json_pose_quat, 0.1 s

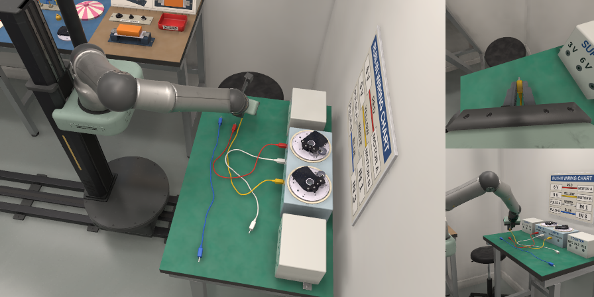R 557 67 60, 17 66 -73, 97 -25 0, 12. Camera 616 -885 1042, -9 60 -79, 99 16 0
{"arm": {"position": [0.557, 0.067, 0.060], "rotation": [0.224, -0.737, -0.569, -0.289], "gripper": 0.012}}

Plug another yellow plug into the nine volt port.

{"arm": {"position": [0.572, 0.062, 0.060], "rotation": [0.199, -0.781, -0.506, -0.307], "gripper": 0.000}}
